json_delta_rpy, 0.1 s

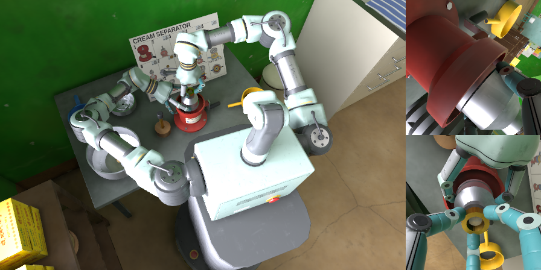R 441 47 208, 1 -1 -100, 72 -69 1, 29, tips 0 -19 146, 21 12 146, -22 13 146. L 451 54 122, -38 -78 -49, 67 -60 43, 116, tips 0 42 155, 97 -56 128, -36 -27 149. Base. Camera -197 236 1055, 45 -18 -88, -33 -94 3

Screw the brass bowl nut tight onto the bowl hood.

{"right": {"position": {"x": 1.7, "y": 0.5, "z": -0.9}, "rotation": {"roll": -0.2, "pitch": -0.1, "yaw": -12.5}, "grip": 0.10, "middle": {"middle_x": -1.7, "middle_y": 1.2, "middle_z": 1.0}}, "left": {"position": {"x": -0.1, "y": -0.1, "z": -1.1}, "grip": 0.71}}
